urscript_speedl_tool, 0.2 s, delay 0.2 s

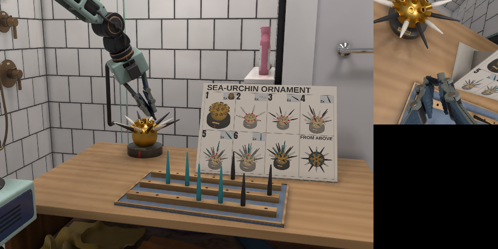R -115 220 1195, 33 86 38, 83 -46 31, 11. Base. Camera 425, 0 22 98, 100 0 0

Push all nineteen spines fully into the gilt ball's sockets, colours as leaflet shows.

speedl(in_tool([0.229, -0.074, -0.004, -0.27, -0.26, -0.37]), a=5)
rq_move(255)
set_base([0.000, 0.000, 0.00])
